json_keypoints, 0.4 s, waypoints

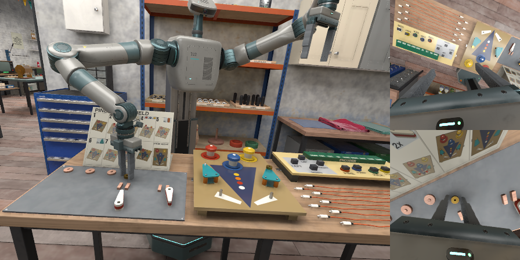R 393 -473 19, 0 0 -100, 87 49 0, 37. L 632 229 533, 0 0 -100, 0 -100 0, 128. Base. Camera 1130 -598 452, -82 48 -30, 48 87 7
{"right": {"points": [392.4, -473.0, 139.0, 367.8, -487.3, 18.9, 417.8, -459.1, 19.0]}, "left": {"points": [631.8, 228.8, 653.1, 631.6, 155.0, 533.0, 631.5, 303.0, 533.2]}, "base": [0.0, 0.0, 0.000]}

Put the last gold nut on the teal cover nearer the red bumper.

{"right": {"points": [392.8, -472.6, 135.2, 367.5, -487.3, 15.3, 417.6, -459.1, 15.0]}, "left": {"points": [631.3, 229.5, 653.1, 631.2, 155.6, 533.1, 631.2, 303.6, 533.2]}, "base": [-0.1, -0.1, 0.000]}
